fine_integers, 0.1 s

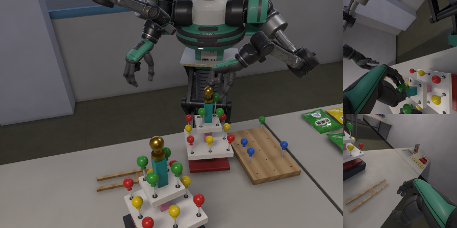R 507 -188 323, 6 6 -100, 70 -71 0, 45, tips 15 17 125, 23 77 125, 7 77 125, -10 41 66, -22 39 59. L 487 69 268, 50 -22 -84, 41 91 0, 18, tips 15 -29 124, 24 -63 125, 6 -61 126, -10 -43 56, -22 -42 51. Base. Camera 1322 111 754, -80 -20 -56, -21 98 -6
50670,-18847,32290,-28760,-11758,-1262,4518,1487,1686,12450,2332,7684,12540,672,7725,12499,-1013,4062,6557,-2170,3932,5937,48685,6902,26829,5403,25111,-1565,1821,1522,-2852,12444,2385,-6273,12516,627,-6072,12555,-987,-4296,5620,-2171,-4154,5107,0,0,0

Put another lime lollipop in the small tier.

50649,-18839,32301,-28760,-11757,-1263,4503,1476,1665,12450,2364,7641,12560,669,7731,12495,-1019,4054,6544,-2124,3928,5912,48761,6910,26747,5401,25108,-1554,285,1546,-3928,12157,2274,-5771,12413,602,-5582,12442,-998,-4320,5608,-2105,-4066,5174,1,-6,2
